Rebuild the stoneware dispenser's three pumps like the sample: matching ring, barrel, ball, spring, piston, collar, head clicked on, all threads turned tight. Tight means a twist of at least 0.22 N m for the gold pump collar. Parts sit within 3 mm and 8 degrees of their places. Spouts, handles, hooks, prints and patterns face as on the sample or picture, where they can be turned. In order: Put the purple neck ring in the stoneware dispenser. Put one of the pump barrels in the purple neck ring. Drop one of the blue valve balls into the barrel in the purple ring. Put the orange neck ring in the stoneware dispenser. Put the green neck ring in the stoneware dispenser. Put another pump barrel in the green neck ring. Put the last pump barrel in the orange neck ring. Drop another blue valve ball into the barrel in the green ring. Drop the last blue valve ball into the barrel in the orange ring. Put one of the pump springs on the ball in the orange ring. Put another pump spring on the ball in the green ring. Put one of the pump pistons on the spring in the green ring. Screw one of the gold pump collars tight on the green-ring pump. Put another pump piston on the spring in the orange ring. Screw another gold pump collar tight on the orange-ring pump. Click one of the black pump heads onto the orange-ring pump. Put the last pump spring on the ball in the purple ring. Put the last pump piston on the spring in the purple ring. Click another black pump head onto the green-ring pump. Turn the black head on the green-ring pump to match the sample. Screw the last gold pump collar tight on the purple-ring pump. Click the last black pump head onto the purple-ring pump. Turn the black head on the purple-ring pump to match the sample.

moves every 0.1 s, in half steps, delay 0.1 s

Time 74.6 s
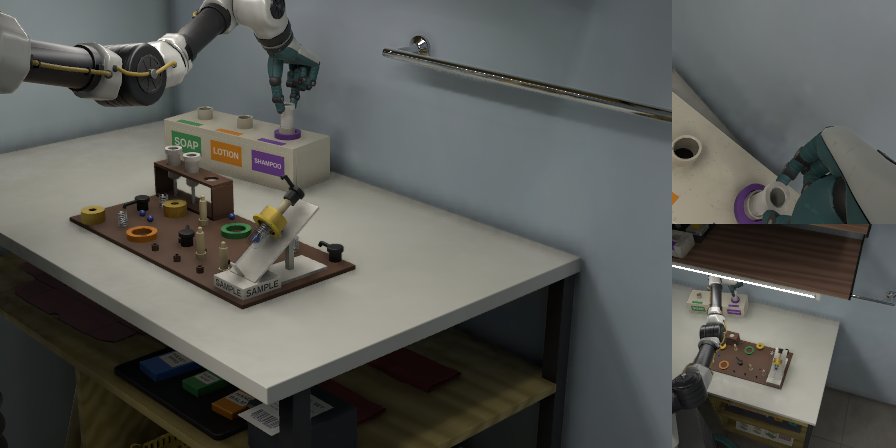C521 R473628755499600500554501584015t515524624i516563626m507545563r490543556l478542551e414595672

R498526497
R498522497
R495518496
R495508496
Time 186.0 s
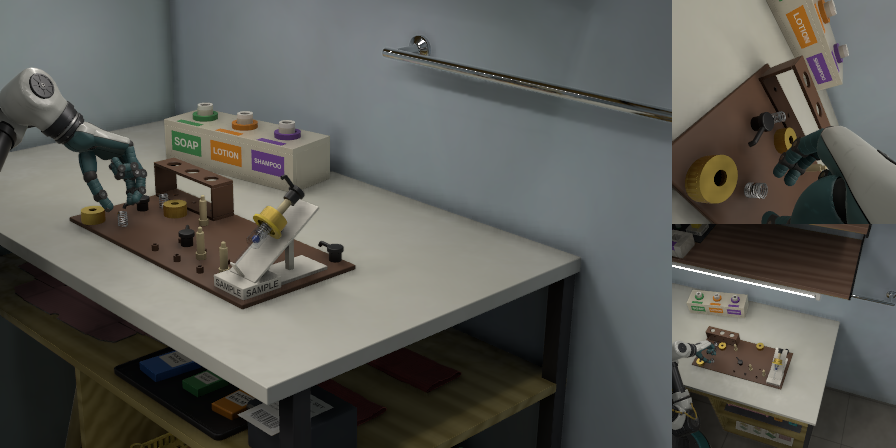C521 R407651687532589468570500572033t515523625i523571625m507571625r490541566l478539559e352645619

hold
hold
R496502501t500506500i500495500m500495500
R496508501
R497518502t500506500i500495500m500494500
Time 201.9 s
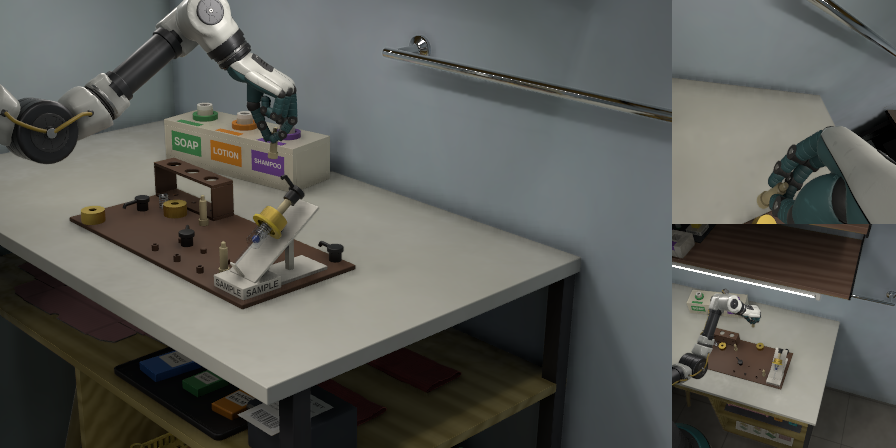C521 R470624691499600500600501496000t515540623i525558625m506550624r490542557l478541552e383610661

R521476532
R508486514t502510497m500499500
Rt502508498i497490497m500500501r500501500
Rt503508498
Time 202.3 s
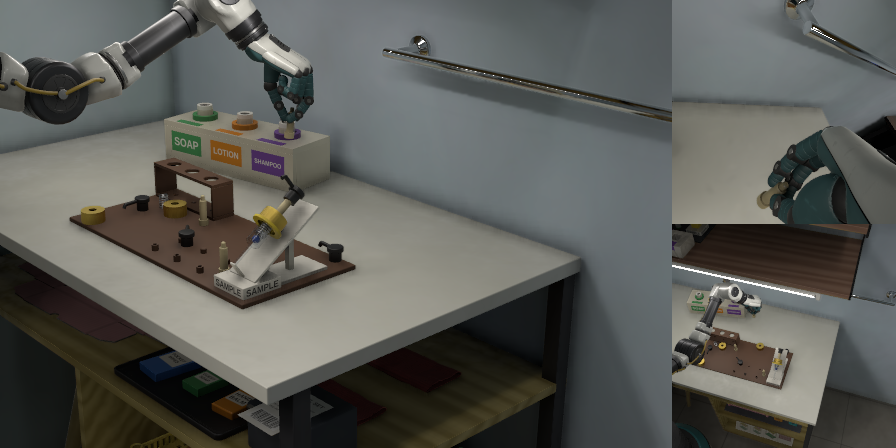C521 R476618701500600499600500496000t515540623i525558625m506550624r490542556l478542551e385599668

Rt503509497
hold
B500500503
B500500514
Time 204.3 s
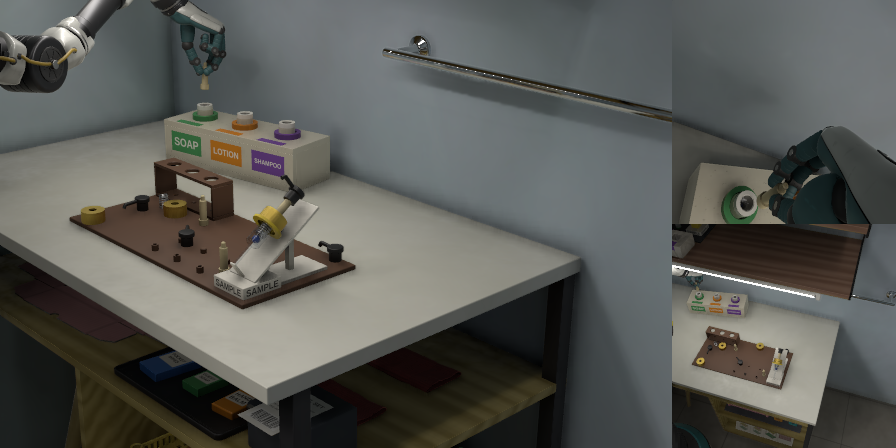C521 R431618785500600499590500543000t515540624i525558626m506550624r490543556l478542551e366600713

hold
R496500501
R495506504t504509497m500502501
R494510505
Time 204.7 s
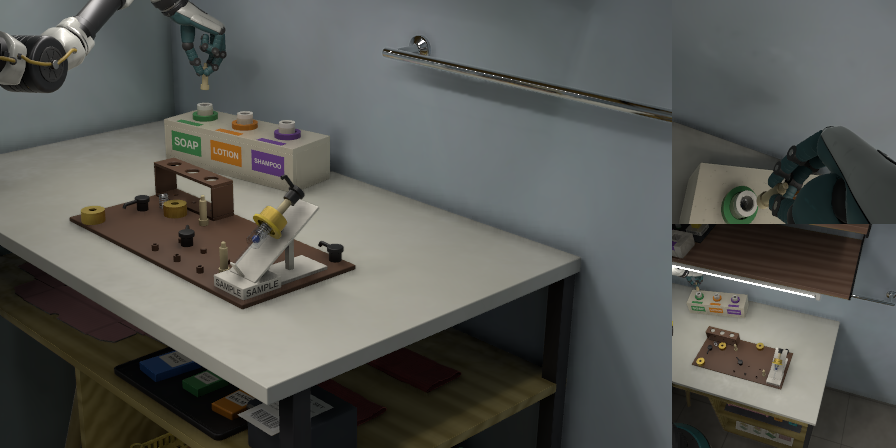C521 R431618785500600500590500543000t515540624i525558626m506550624r490543556l478542551e366600713

R494508505
hold
hold
R498496497
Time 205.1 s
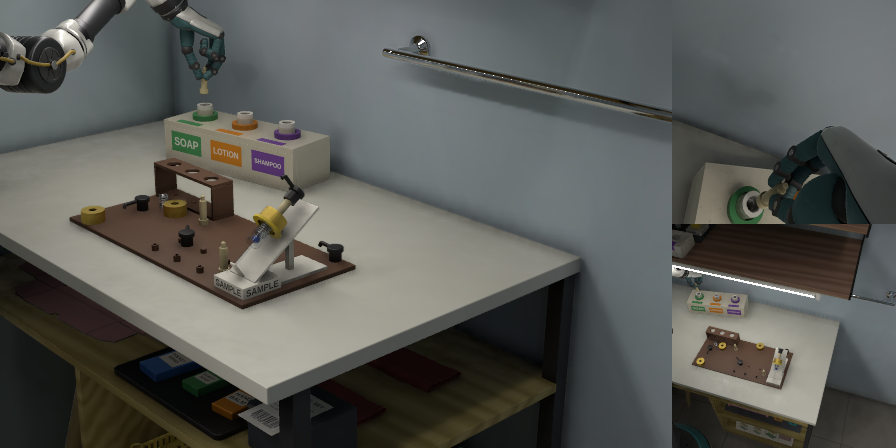C521 R431620786500600500590500543000t515540624i525558626m506551624r490543556l478542551e366600714

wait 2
R496502498504500499500
R496508495508500497500
R495514494509500496500
R495514494511500494500
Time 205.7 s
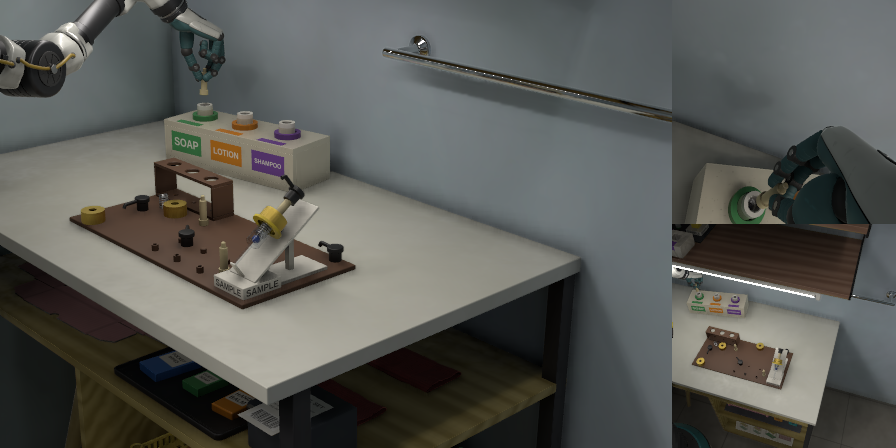C521 R431621786501600502590498543000t515540624i525558626m506551624r490543556l478542551e366602713

R495516494512500493500
R495516494511500494500
R496516495508500497500
R496516498
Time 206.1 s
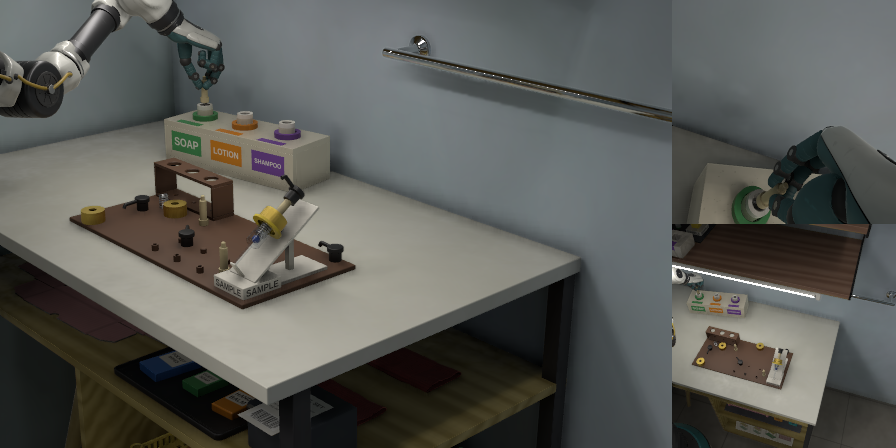C521 R430625785504600509590492542000t515540624i525558626m506551624r490543556l478542551e365610708

R496516498
R496516498
R496520498t505510496i497488495m500501500
R496518498t505512495i496487494m501500500
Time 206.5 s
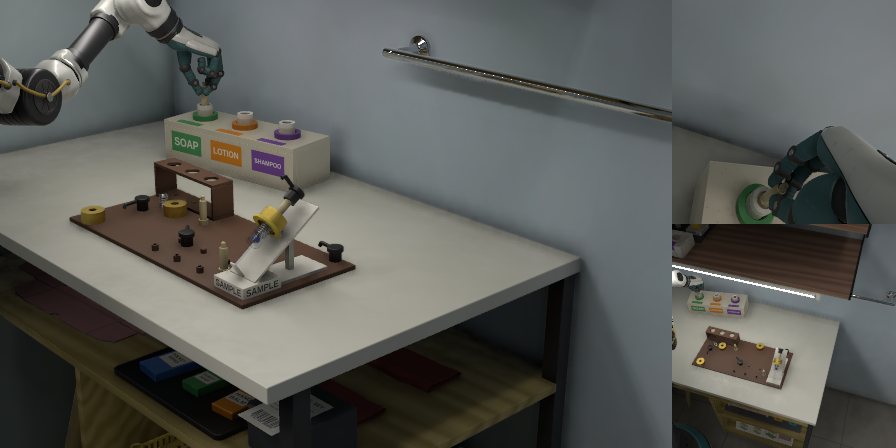C521 R430628785505599511590490542000t515540624i525558626m506551624r490543556l478542551e364612707

R496512498t505513495i496486494
Ri497487495m500500501
R496502498
R499498498i497487495
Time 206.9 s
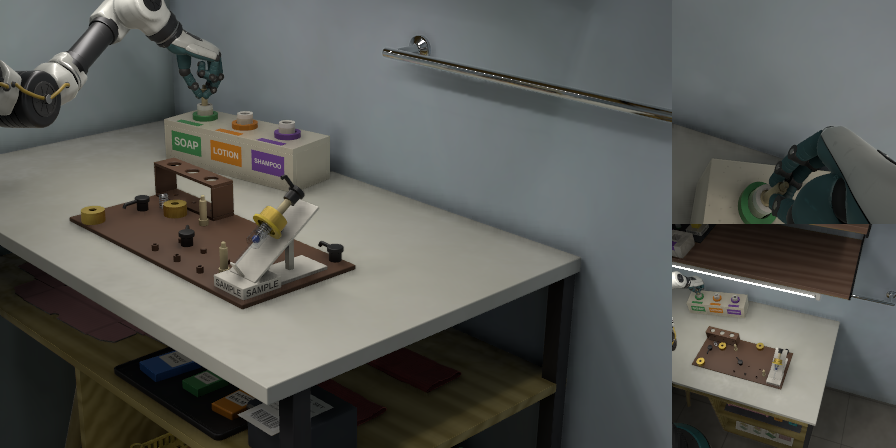C521 R430629785506599512590490542000t515540623i524559625m506550624r490543556l478542551e364613706

R499498498i496486494
hold
R496498498i498487495
hold
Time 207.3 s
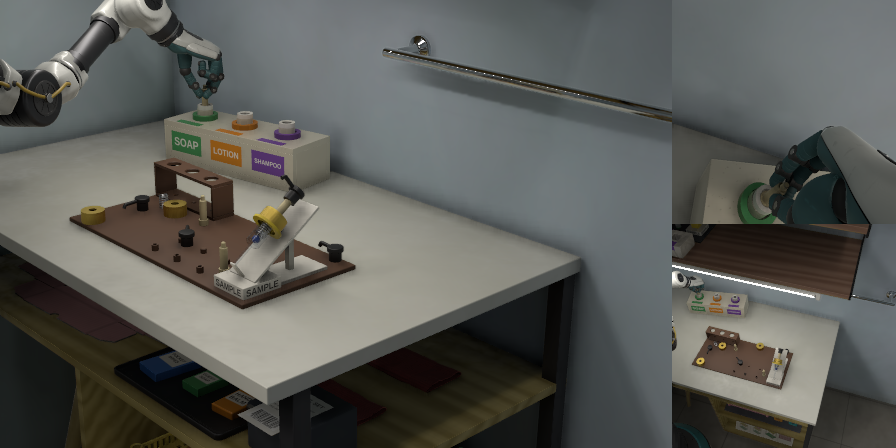C521 R430629785505599511590490542000t515540623i523559625m506550625r490543556l478542551e364613707

hold
R496498498i496485494
hold
hold
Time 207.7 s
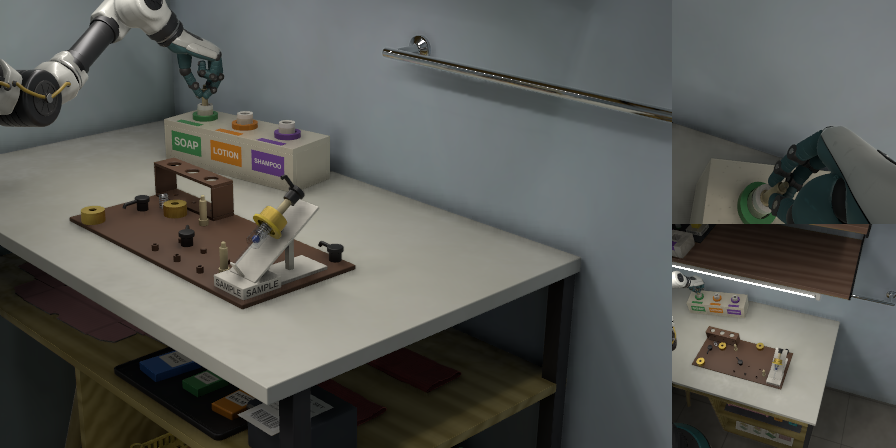C521 R430629785505599511590491542000t516540623i524559625m506550625r490543556l478542551e364613707

Rt504512496i498487495m500501500
hold
hold
Rt503510496
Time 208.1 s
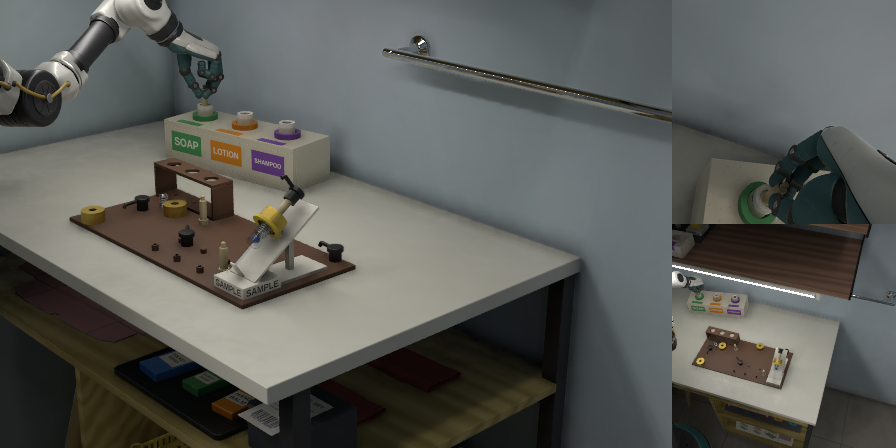C521 R430629785505599511590491542000t516540623i524559625m506550624r490543556l478542551e364613707

R499496498t501504498i499495498
Rt500499500i500501500
Rt500497500i500503500m500503500
R497494500t500495500i500505500m500505500
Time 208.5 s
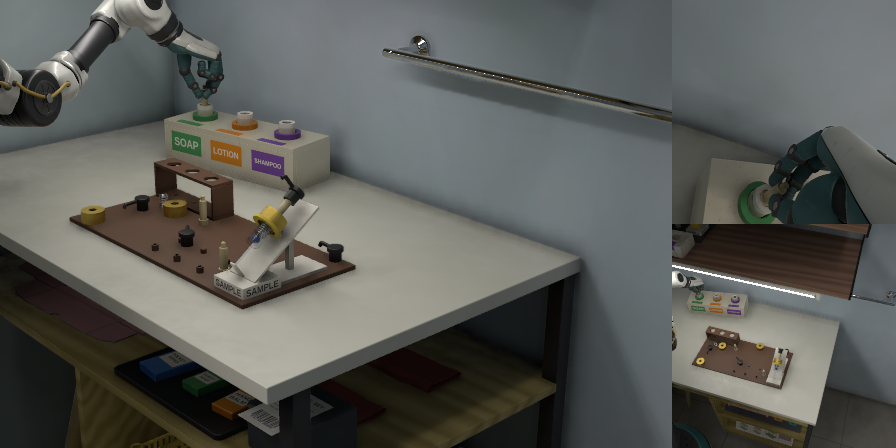C521 R430629785505599511590491542000t516539623i525559625m506550624r490543556l478542551e364613707

R497492500t500484501i499513500m500521501r500498503l500499503
R496480498t500474501i500526499m500534500r500497504
R498470497i500528498m500534499r500498506l501498506
R499456496i499512499m500517499l501499504
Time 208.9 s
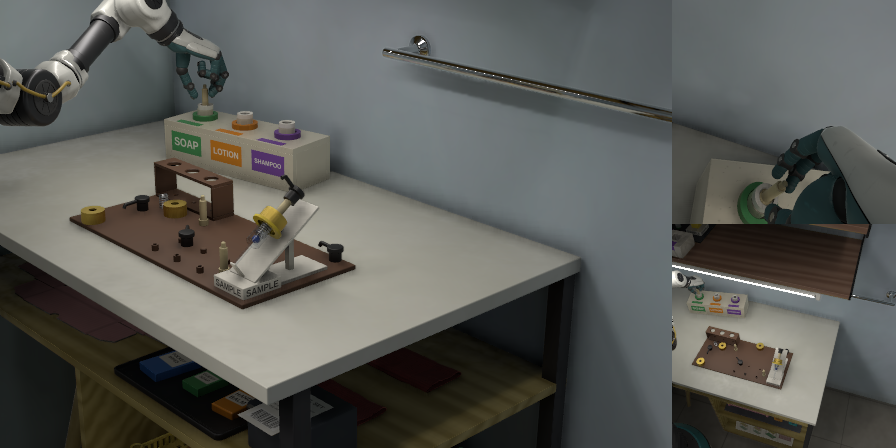C521 R430628785505599511590491542031t515525624i524574626m506569625r490541558l478541553e364612707

R503456490i499499500m500502501l500500503
R514470472500504500500i499493501r500500502l500500502
R528492450500510500500r500500502
R544510425498518501500r500500502
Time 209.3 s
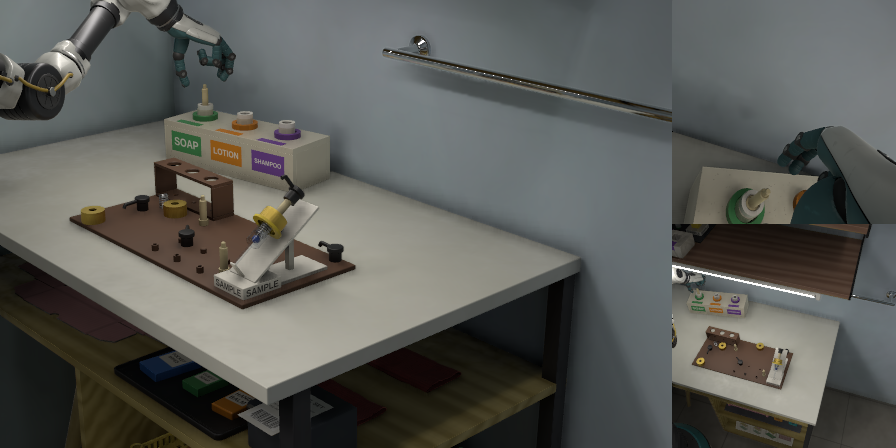C521 R431621783505599511590491542058t515511624i524585625m506585625r490541563l478540557e366610707

R552514412498526501500r500500502l501500501
R556514404500532503500r500500502
R556516404500536503500l501500501
R556516404498538504500
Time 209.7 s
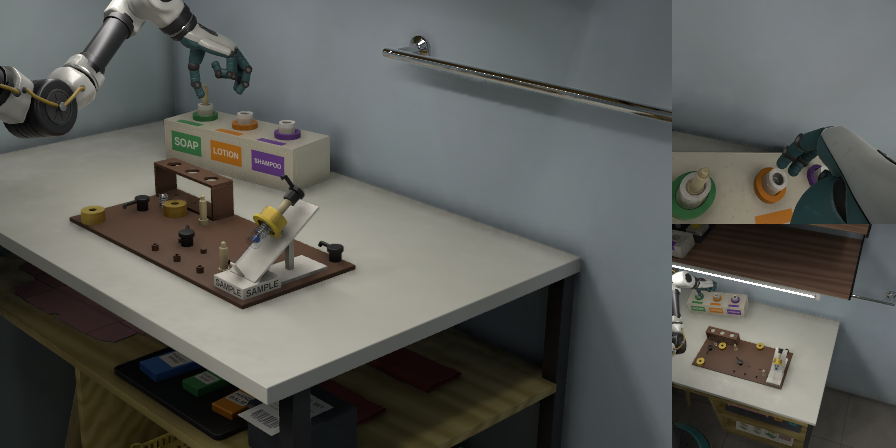C521 R442624767506599510596492527057t515511624i523583625m506584625r490540565l479540559e373616698

R554516405497540502500
R551514408498540504500
R547514408498540504500
R541516410498540504500
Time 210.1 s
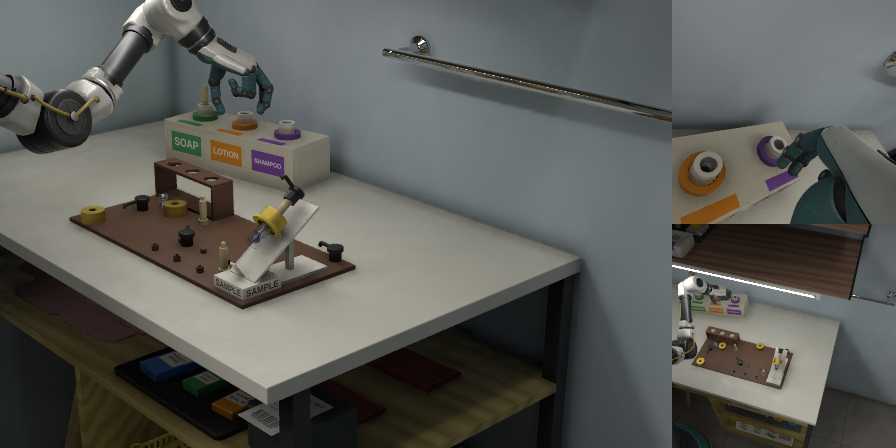C521 R453628749505600507600495500057t515511624i523583625m506584625r490541566l479540559e381618688

R535518409497540502500
R529518409497540502500
R527520408497540502500
R521522405500540503500
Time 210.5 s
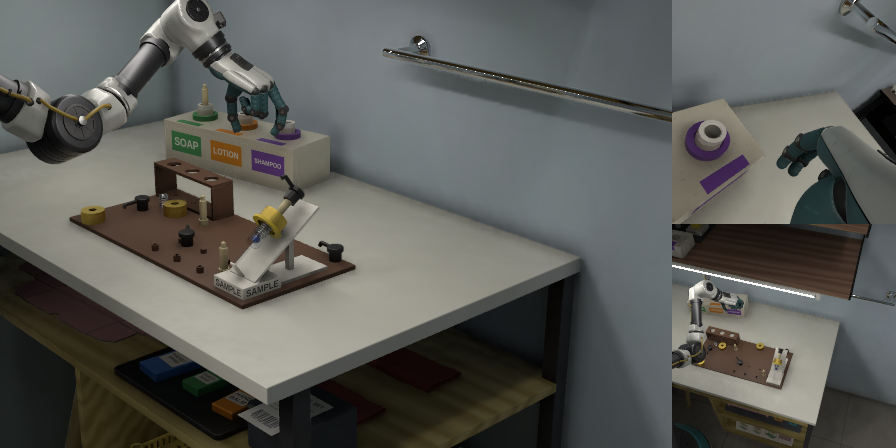C521 R461633731505600505596497473057t515511624i523583625m506584625r490541566l479540559e387618678

R517522405500538503500
R515522402498538504500
R514526398498540504500
R512528394498540504500
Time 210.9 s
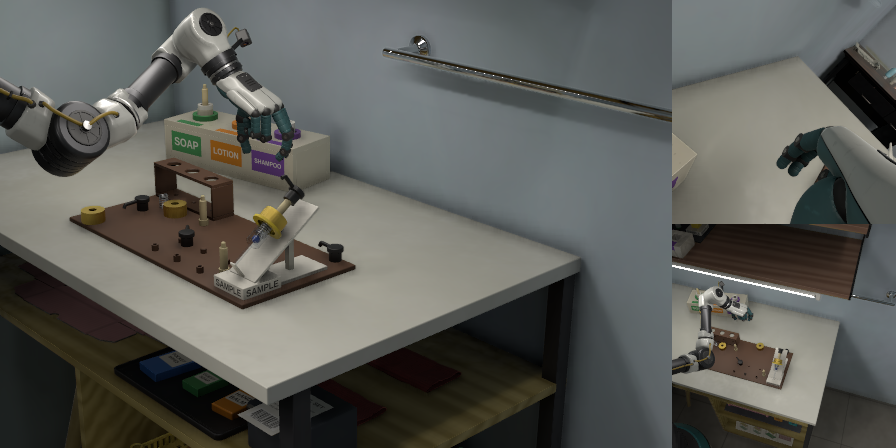C521 R465638712503600503586499448057t515511624i523583625m506584625r490541566l479540559e393618665

R512528392498538504500
R512528389498536504500
R512526392498532501500
R510524406498526501500
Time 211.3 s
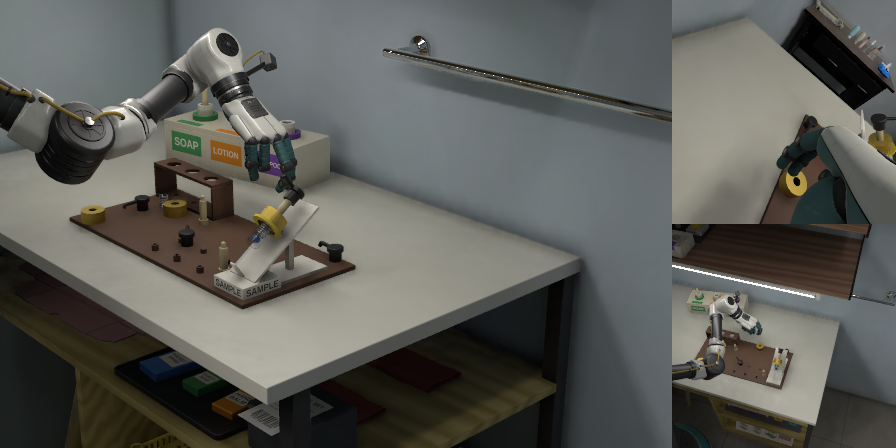C521 R468644691501600501569500428057t515511624i523583625m506584625r490541566l479540559e399614647

R507522425498520501500
R504522455
R499520478
R498512494
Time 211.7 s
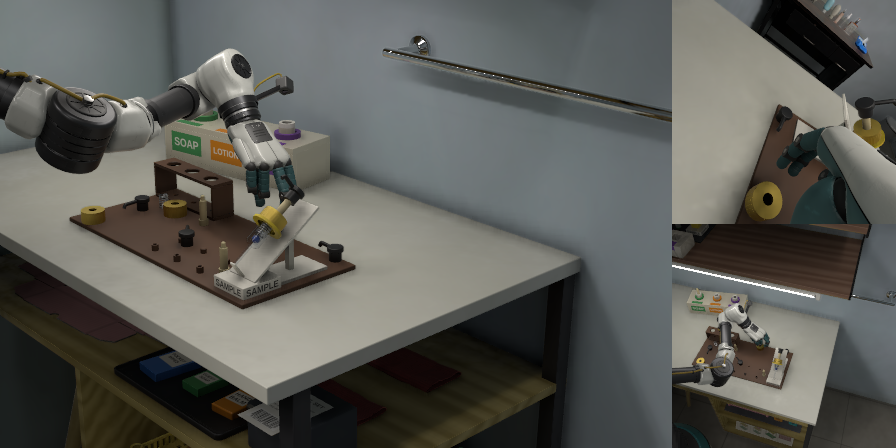C521 R470650676501600500558500419057t515511624i523583625m506584625r490541566l479540559e403605633

hold
hold
hold
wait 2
R496496501
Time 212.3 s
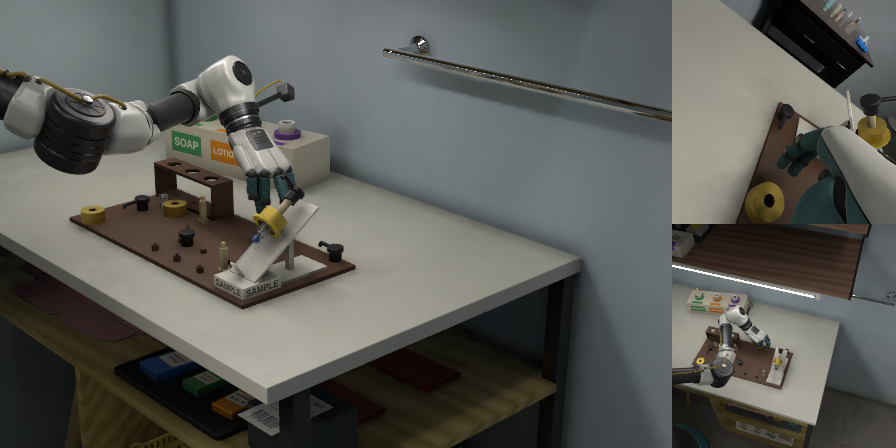C521 R470652675501600500558500419057t515511624i523583625m506584625r490541566l479540559e402605632

hold
hold
hold
R496500501t500505500i500495500m501495500
R496506501
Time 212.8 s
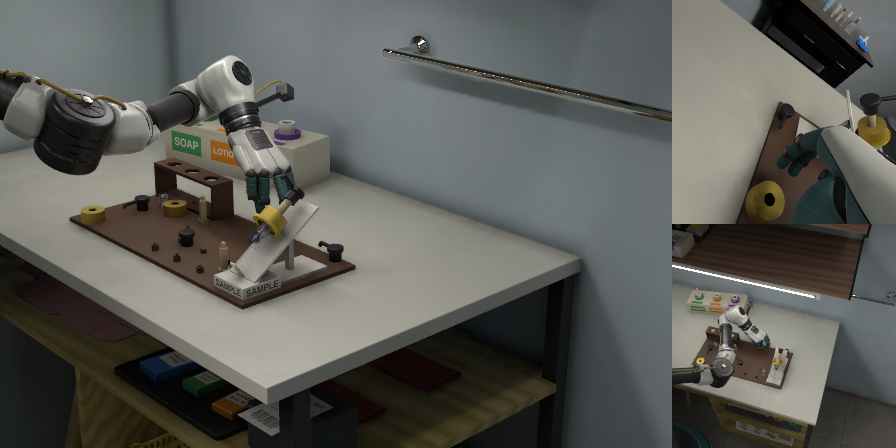C521 R470652675501600500558500419057t515511624i523583625m506584625r490541566l479540559e402606633

R496516501i500495500m500495500
R496520501t499504500i500495500m500495500
R494520499t499504500i500495500m500495500
R496512498i500495500m500495500
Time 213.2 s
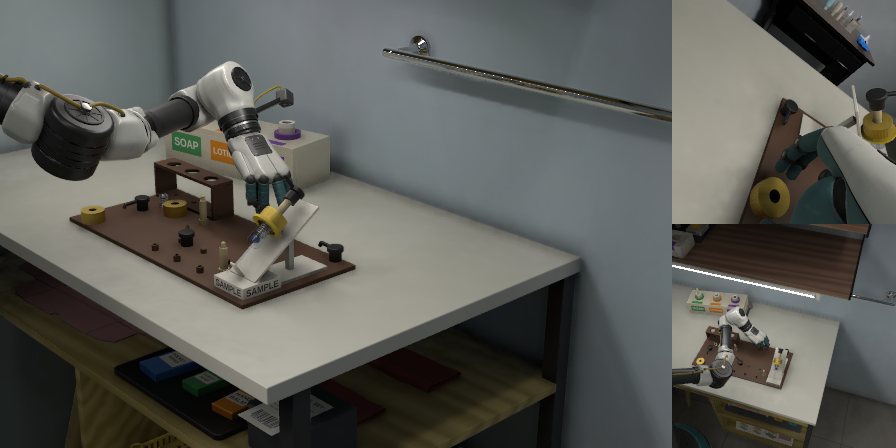C521 R470655676501600500558500419046t515516624i523577625m506578625r490541566l479540559e401609634

R498504497500500500500t500504500i500495500m500495500
Rt500504500i500495500m500495500
Rt500504500i500495500m500495500
R497496500t500499500i500499500m500495500
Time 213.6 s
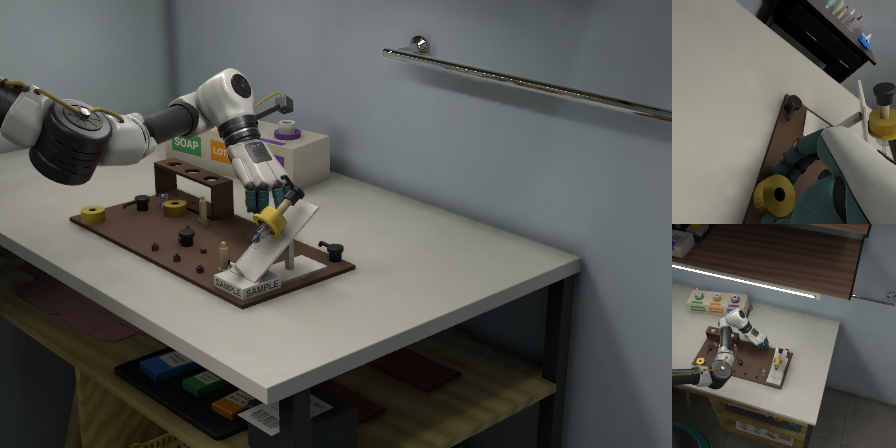C521 R470657676500600500558500419035t515520624i523571626m506571625r490541566l479540559e400610634

Rm500497500
R497496500t501505499i500497499m500499499
R497486500t501512498i500495499m500498499r500500497l500500498
R497474502t501509499i500497499m500499499
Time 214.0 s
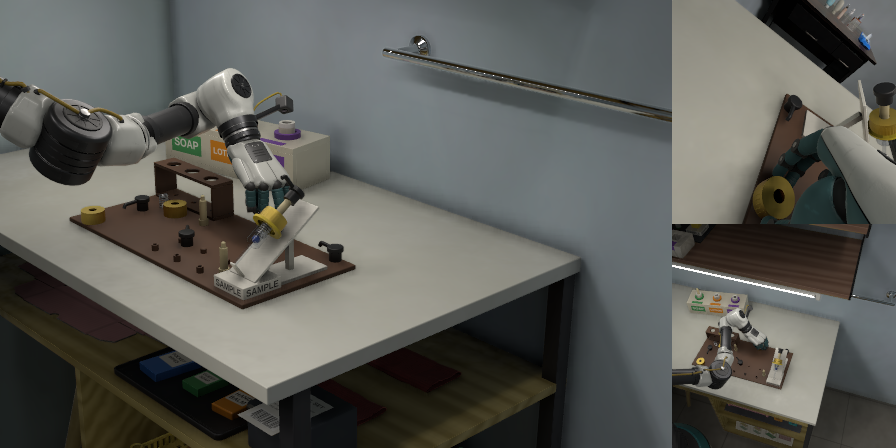C521 R470657676500600500558500419034t515519624i523569625m506568626r490541566l479540559e400610634

R496464518500498500500t500508499i500496499m500497499r500500497l500500497
R493462540500494500500t500508499i499495499r500500497
R488462571500488500500l501501498
R485460591500482500500t501509498r500500497l501501498
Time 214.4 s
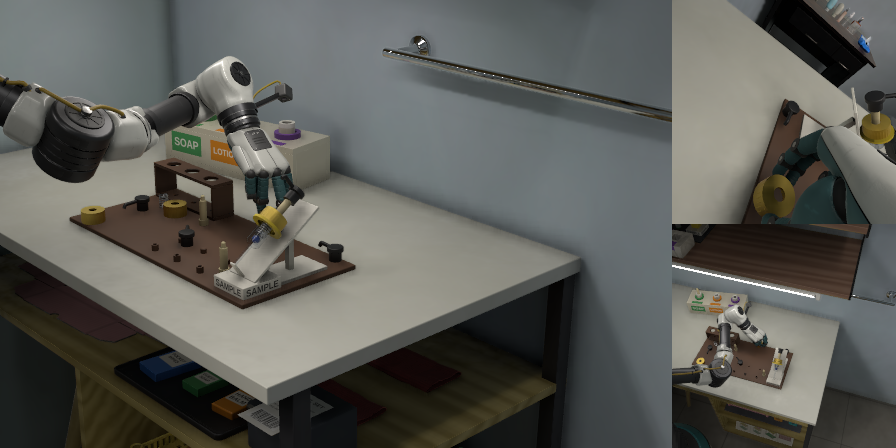C521 R469652679500600500560500420032t515522624i524569625m507569625r490540562l479540556e400610638

R484458603500476500500t501510498m500496498r500500497l501501498
R483458605500472500500t501511498i499494499m500495498l500500498
R482458607500468500500r500501497l500500498
R483456605502466499500i499493499l500500498
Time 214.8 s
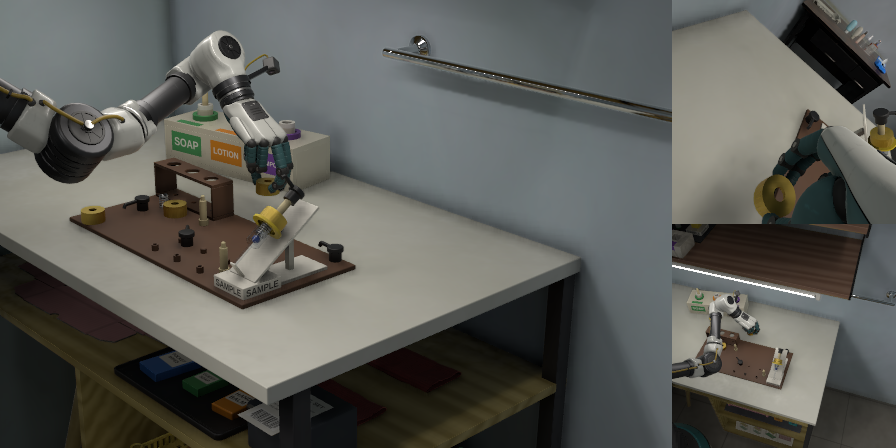C521 R467644699500600500571500430032t515522624i524569625m507569625r490540559l479541554e395617658

R484456603502466499500
R483456605502464499500r500501498l500501499
R476458605499462498500
R470458604499462498500
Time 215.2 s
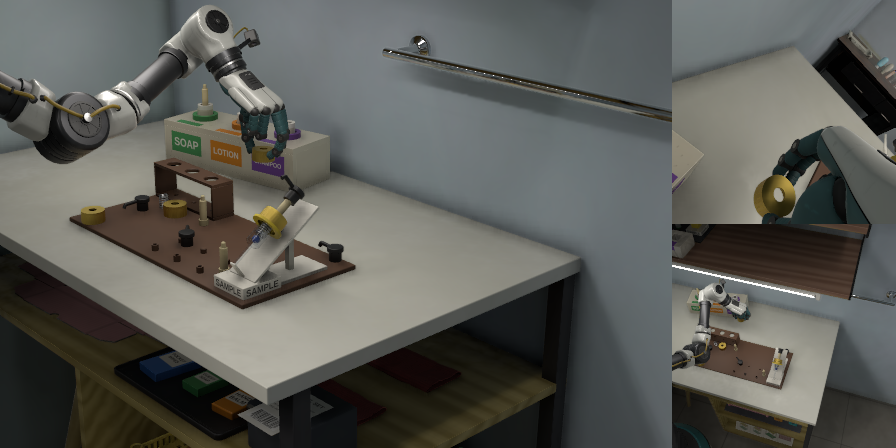C521 R464637720499600500585501448032t515522624i523569626m507569625r490541557l479541552e390616677

R465462601502462499500
R460462601503462500500
R454464599502462499500
R447464596500462500500
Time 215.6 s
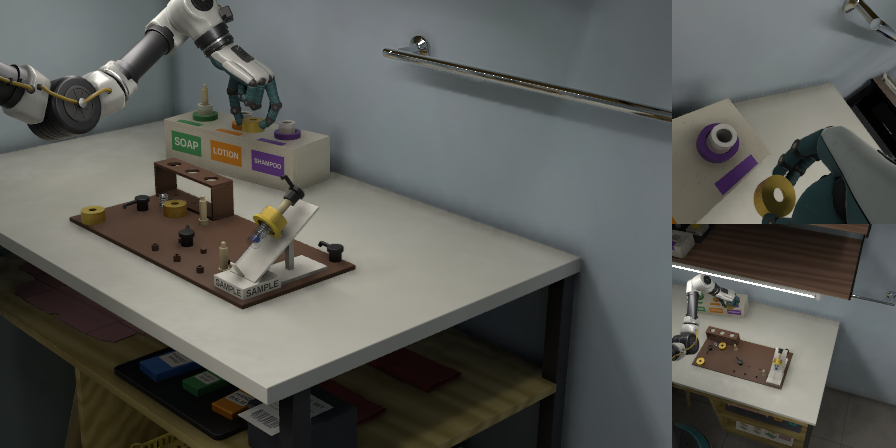C521 R458629740500600500596500472032t515522624i523569626m507569625r490542556l478542551e383612692

R441466596502462499500
R442468593502464499500
R440470594502468499500
R440468594500470500500
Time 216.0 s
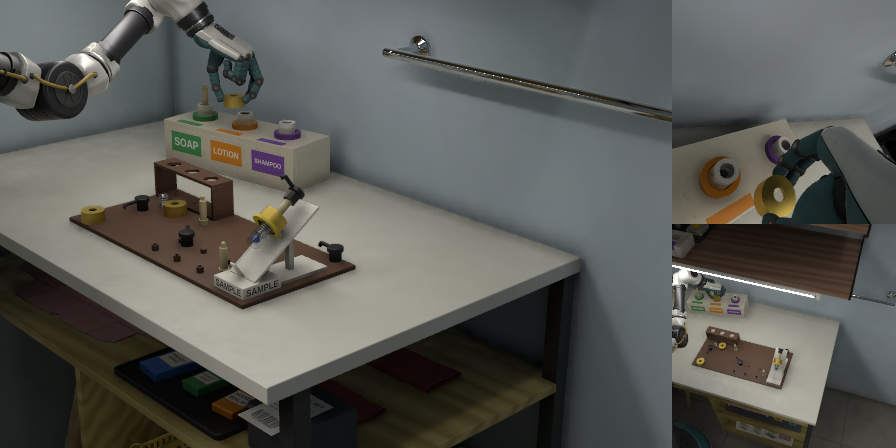C521 R448624757500600500600500495032t515522624i523569626m507569625r490542556l478542551e376608703

R441468591500472500500
R443470587500474500500
R450476574503480500500
R461482559503486500500
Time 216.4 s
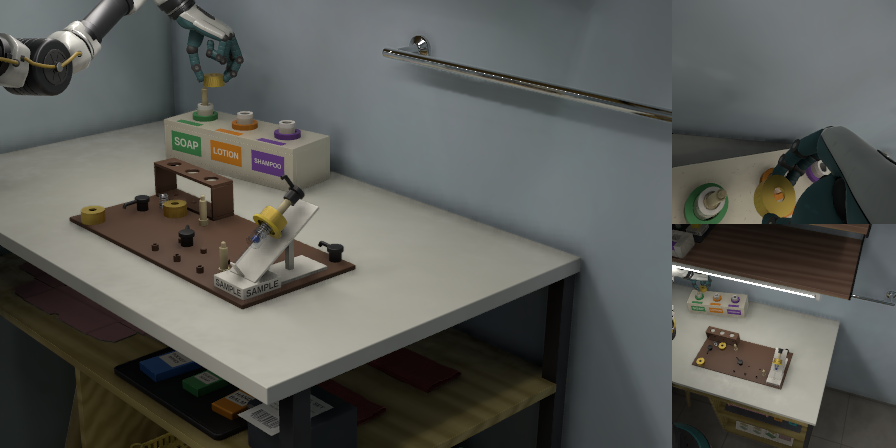C521 R436618778500600500599500517032t515522624i523569626m507569625r490542556l478542551e368599713

R477498532
R488510514500496500500
R496512501
hold
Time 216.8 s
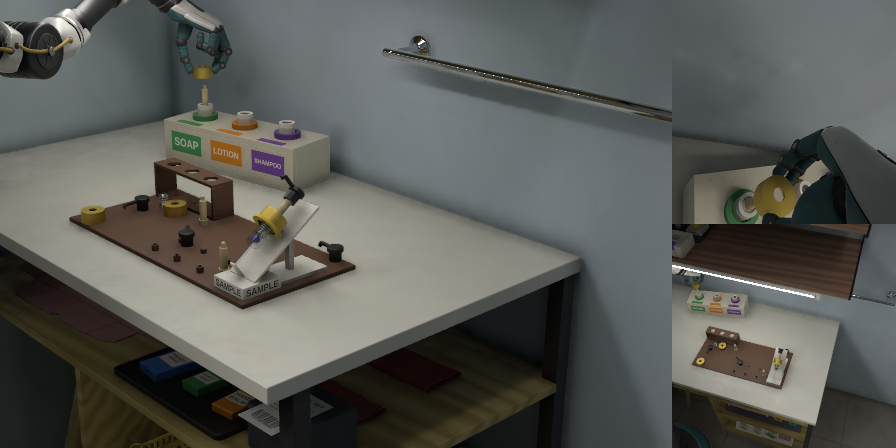C521 R431617786500600500597500523032t515522624i523569626m507569625r490542556l478542551e364595717

hold
hold
hold
R499502498503502500500
R500510497506502501500
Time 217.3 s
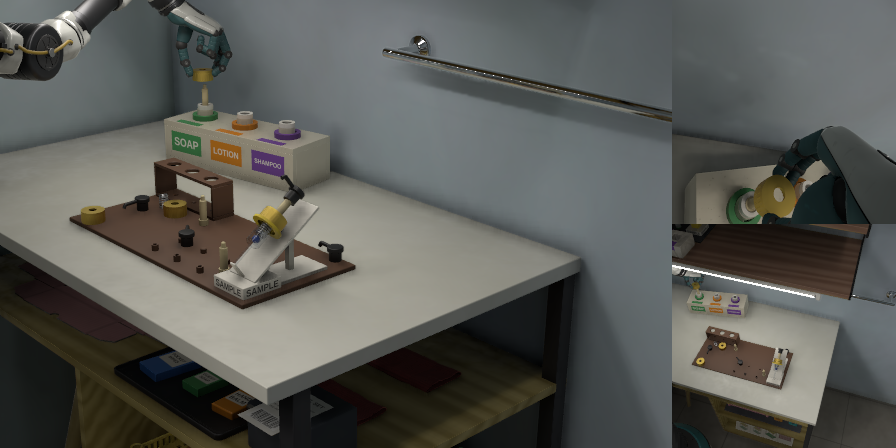C521 R431619787500600500597500524032t515522624i523569626m507569625r490542556l478542551e364595717

R502524496507500500500
R500530497507500500500
R499528498
R496518498503500500500
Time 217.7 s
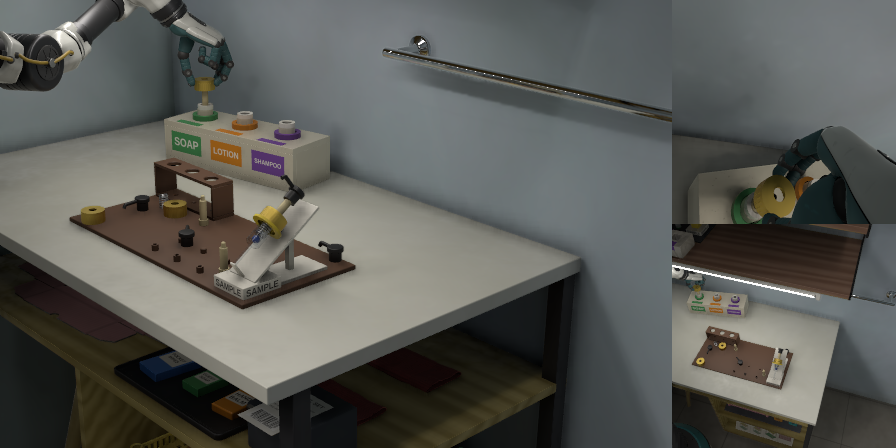C521 R432623787499600504597500523032t515522624i523569626m507569625r490542556l478542551e364599715

hold
R498500497
R499496498
Rt502511498m499496499r499501500
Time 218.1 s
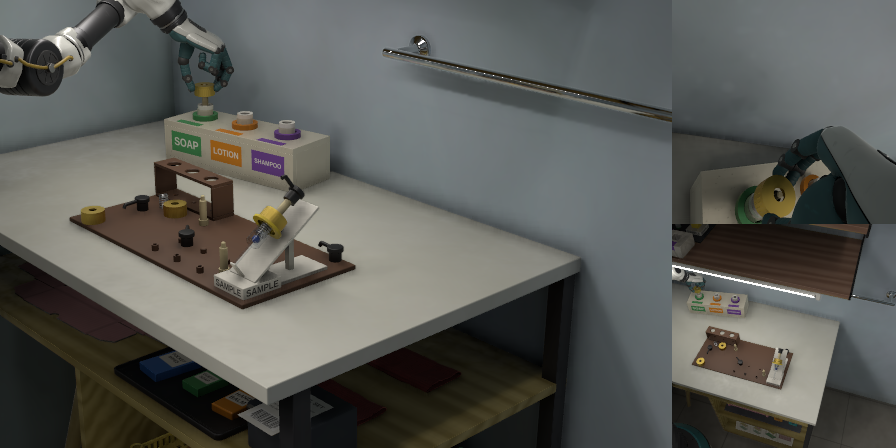C521 R431626787499600505597500523032t515522624i523569626m507569625r490542556l478542551e364601714

hold
R496498498
R496502498
R496506498
